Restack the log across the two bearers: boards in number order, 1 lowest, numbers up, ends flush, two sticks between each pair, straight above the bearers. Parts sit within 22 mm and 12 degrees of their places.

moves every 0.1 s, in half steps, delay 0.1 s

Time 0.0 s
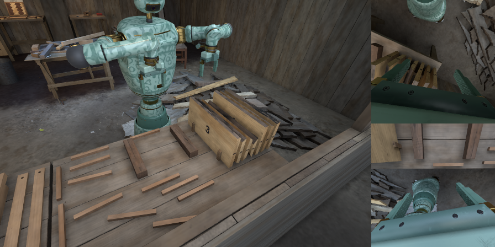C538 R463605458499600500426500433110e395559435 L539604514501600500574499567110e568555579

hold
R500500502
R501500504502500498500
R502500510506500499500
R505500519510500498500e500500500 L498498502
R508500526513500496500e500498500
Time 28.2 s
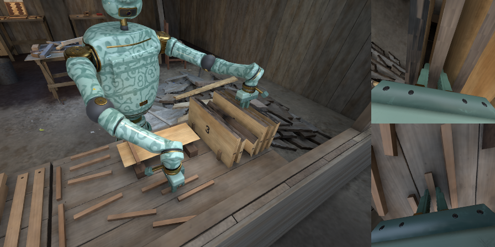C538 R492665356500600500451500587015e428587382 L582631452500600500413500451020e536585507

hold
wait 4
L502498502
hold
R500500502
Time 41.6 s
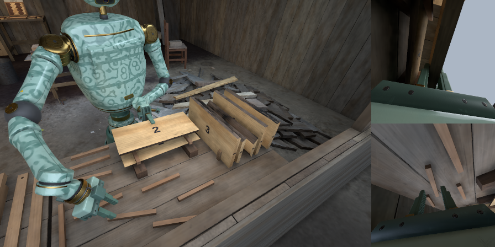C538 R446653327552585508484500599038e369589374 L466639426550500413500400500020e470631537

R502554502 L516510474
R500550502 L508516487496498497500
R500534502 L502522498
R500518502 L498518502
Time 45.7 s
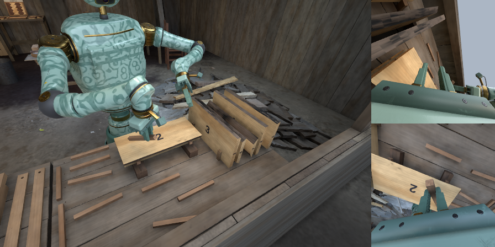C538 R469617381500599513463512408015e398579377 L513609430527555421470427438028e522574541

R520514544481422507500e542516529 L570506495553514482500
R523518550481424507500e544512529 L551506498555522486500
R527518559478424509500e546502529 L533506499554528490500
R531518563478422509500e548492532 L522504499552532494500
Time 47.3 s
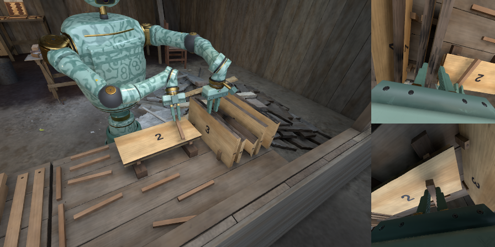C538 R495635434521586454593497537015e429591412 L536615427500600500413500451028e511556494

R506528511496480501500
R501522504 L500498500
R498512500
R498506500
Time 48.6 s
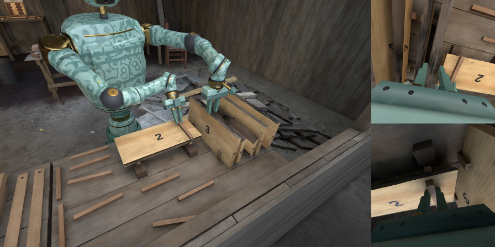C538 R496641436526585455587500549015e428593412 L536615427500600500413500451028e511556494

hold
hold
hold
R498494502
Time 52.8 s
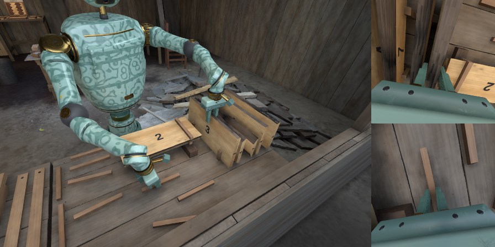C538 R477664361526596514549500413015e400598387 L536629427500600500413500451028e510564493

hold
hold
L500498502500500500472
hold
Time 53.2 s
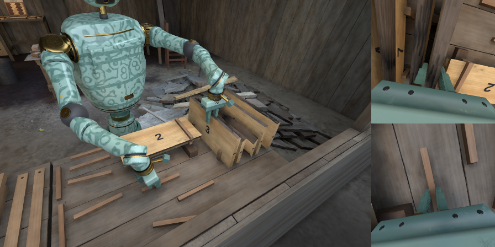C538 R476664361526596514549500413015e400598387 L536629427500600500413500451028e510564493

hold
hold
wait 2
R500486500
R498468502500498498500
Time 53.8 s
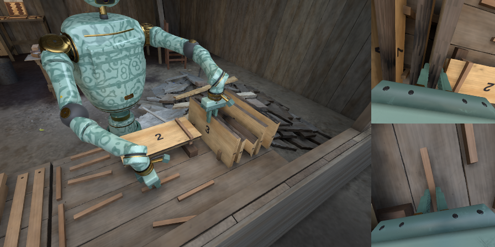C538 R476664361525596514549500413015e400598387 L536629427500600500413500451020e510564493

R497432504500494498500
R495404509500486500500
R485386520500468500500
R473392532500448500500
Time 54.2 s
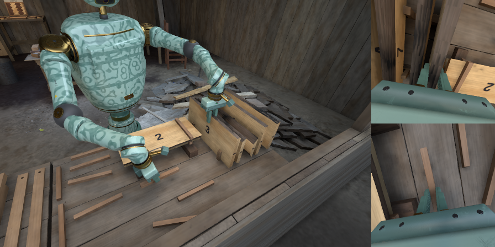C538 R476652361526596515553499415015e396595384 L536629427500600500413500451020e510564493

R461420544500434500500
R451454553502426502500
R449480557502424502500
R447492556502422500500
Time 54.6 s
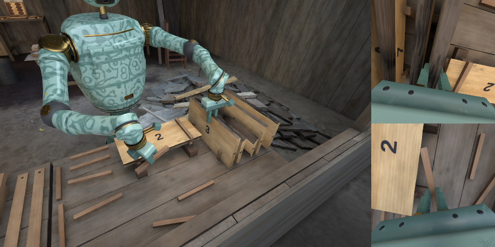C538 R468636370517596524583499444015e390591379 L536629427500600500413500451020e510564493

R446498558502422500500 L500486500
R445502556502422502500 L500466500
R447504554500424502500 L500424500
R447506552500424500500 L498388502
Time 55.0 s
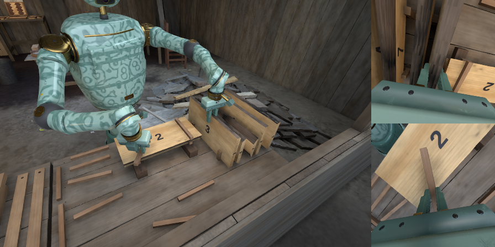C538 R456635382500596529600500502015e384592378 L536626427499600501413500451020e511561493

R455512544502432500500e491514507 L489366504496492501500e510428516
R464518533502442502500e496518510 L477368506493484509500e514428526
R481518519500464500500 L453390515485472518500e526438553
R490518511500482500500 L429418525480462523500
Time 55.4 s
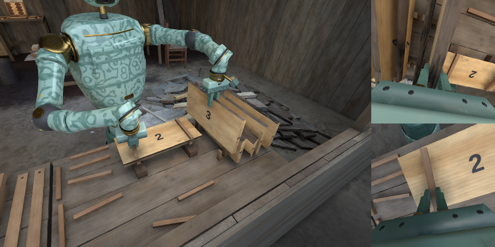C538 R448638389488595527591500542015e383595379 L534604427496600499416496446020e512551496

R497510506 L412450533476456525500
R497506504500498500523 L402476531476456527500
L407496514474458526500
R498500500 L417508497474458524500
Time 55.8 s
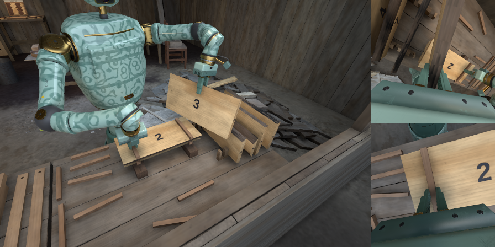C538 R447640391486595526587499550016e383596380 L518594432485597479438474426020e520546515

R500492500 L426518480472456522500e511522544
R498480500498502500500 L433526473471458520500
R497466495498508500500 L440530470469460515500
R492458485496518501500 L443530475470462513500
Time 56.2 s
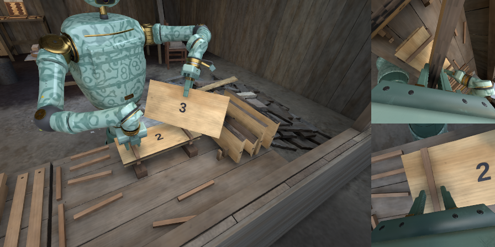C538 R447638390486596526587500549038e383594378 L502600428485586451472448419020e523553526

R482470459491540503500 L447526480470464510500
R472490435488560502500 L450526486472466508500
R463510413485572504500 L453526491473470506500
R459524402485576504500 L454528495471470504500
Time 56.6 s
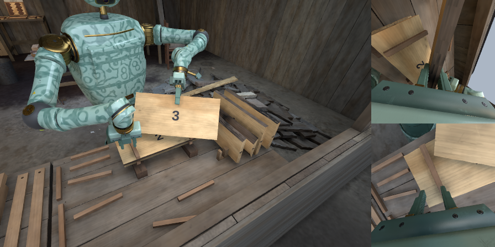C538 R443634380492597523598504518038e374590374 L493607423499573432497432427020e523561526

R458532396483578503500 L455528501469466501500
R454538394481578503500e457508501 L457528505468464499500
R452540393483578505500e467510505 L458530510466464495500
R454540396483578503500 L459530514465462492500
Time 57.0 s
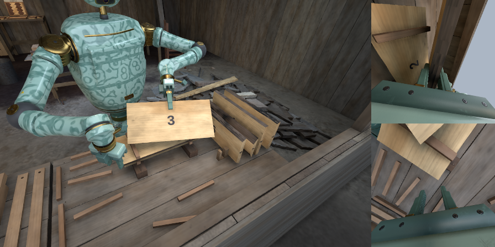C538 R436640361499599515595506469038e367590374 L487613423518559421512419442020e520576523

R458538404483574503500 L457532518463466490500
R464534418483568503500 L453534519462472486500
R476526446487550504500 L449534518462484482500
R486520472491530503500 L447534516464494482500
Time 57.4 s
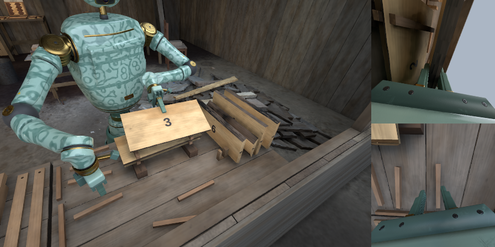C538 R427648341501600504566502425038e364591375 L479621426544536418517407468020e507601520

R495512491496512501500 L449526512464500482500
R500506500498504500500 L454520509468500483500
L467512505474500484500
L479506503483500489500
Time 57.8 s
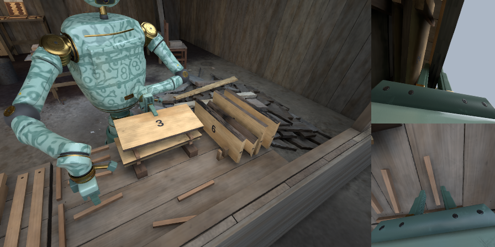C538 R426651337500600500554500416038e364592375 L467629429549508413504400494020e496615520

L491502503489500494500
hold
hold
L500494500
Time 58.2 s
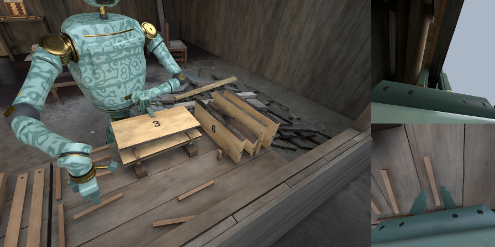C538 R426651337500600500554500416038e364592375 L466630429549502413502400498020e494616520

L500494500496500497500
hold
R498500502
R498504500 L503494494
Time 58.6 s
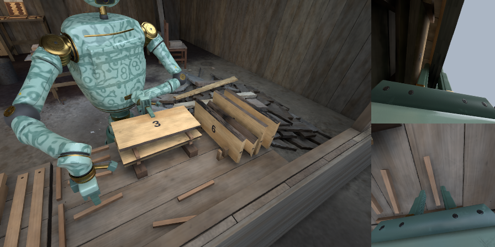C538 R426651337500600500555500416038e364592375 L466630429549503413502400498020e494615520

R498512500 L506494485496498497500
R500530498 L510498473496496497500
R500546498 L513502466494494497500e490500472
R498554500 L510508473e490500476
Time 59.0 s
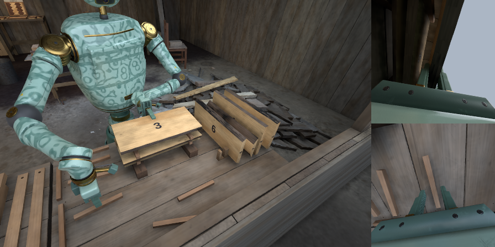C538 R426656337500600500555500416038e365593376 L468631425551503414501400497020e494615518

R498552502 L506516489496498497500e492502489
R498536502 L500520500e490506496
R500520502 L500518502e490506498
L498512502e492504499
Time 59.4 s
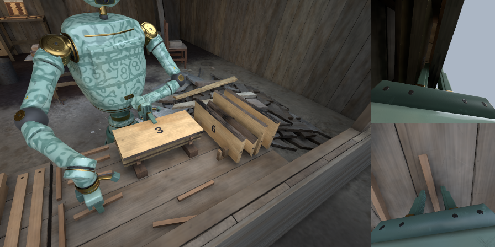C538 R426665337500600500555500416038e368597378 L469635422552501415500400499020e492616515

L498508502498500502500e496504499
Le498502500
hold
R500498502500500500462
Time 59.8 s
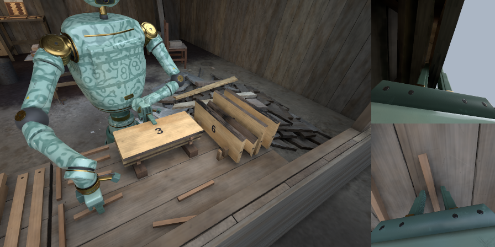C538 R426666337500600500555500416038e368597378 L469636422552499415499400500020e491616515

R500500502
hold
hold
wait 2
R500490500 L500502502501500504510
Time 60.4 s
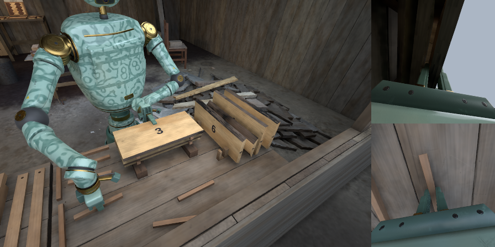C538 R426666337500600500555500416015e368597378 L469636422552499415499400500020e491616515

R500476500 L500500502501500504505
R500442500500494500500 L497500508501504504500
R500410500500486500500 L494502513500510502500
R502382502500468500500 L483502532500522502500
